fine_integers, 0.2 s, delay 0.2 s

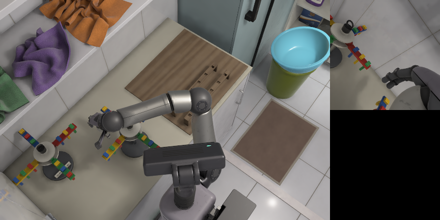R 464 -14 1131, 0 1 -100, 100 -1 0, 71, tips 13 -2 104, 20 81 105, 6 81 105, -8 34 55. Base. Camera -100 219 2282, 32 -35 -88, -78 -63 -4
46355,-1379,113084,-22297,-22053,-44,7051,1285,-233,10418,2024,8086,10531,569,8069,10520,-812,3404,5523,0,0,0

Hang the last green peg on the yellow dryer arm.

done
